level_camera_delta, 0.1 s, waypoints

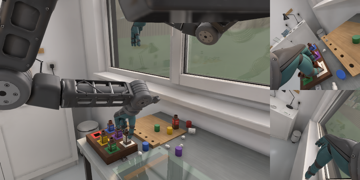R 6 11 1035, 0 100 0, -27 0 96, 96, tips 15 -12 123, 21 106 124, 4 106 125, -13 107 122. L -46 360 635, -2 100 -1, 60 0 -80, 11, tips 16 -27 124, 15 -63 125, 7 -45 63, -11 -43 56. Camera 432, -1 27 96, 100 3 0

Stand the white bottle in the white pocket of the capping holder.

R500500500 L500510500500500500489t502486497i502514496m500500501r500500500
